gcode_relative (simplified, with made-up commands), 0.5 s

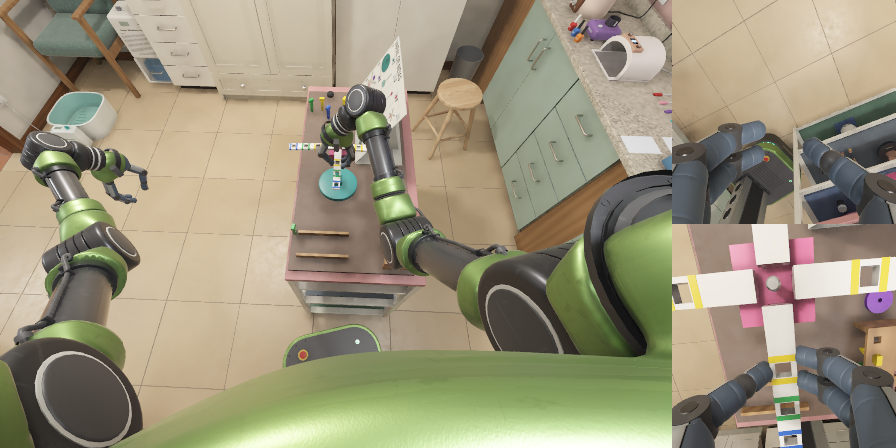R 636 -138 236, 0 -2 -100, -26 -97 2, 16, tips 0 -17 144, 12 16 146, -12 16 146. L 680 480 209, -7 0 -100, 68 -73 -5, 31, tips 0 25 145, 12 -24 147, -12 -24 147. Base. Camera 96 -12 934, 43 -10 -90, -22 -98 0

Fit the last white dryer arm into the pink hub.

T1 G91 G1 X-5.2 Y-13.5 Z24.7 A0.4 B-0.1 C0.0 S22.9
T1 M100 (thumb) 0.0 -20.2 7.4
T1 M100 (index) 0.0 20.6 7.3
T1 M100 (middle) 0.0 20.6 7.3
